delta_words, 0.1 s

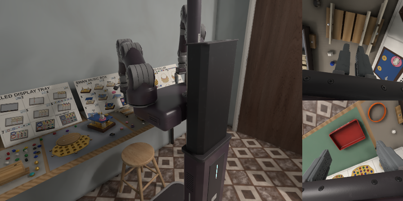R 222 320 1161, 0 100 1, -93 0 -36, 94. L -215 421 1097, 0 100 -2, -63 2 78, 16. Base. Camera 497, -3 36 93, 100 7 0

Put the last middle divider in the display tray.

R right 0 tipaway 0 open 1 L left 42 down 7 away 13 tipaway 1 B500500500
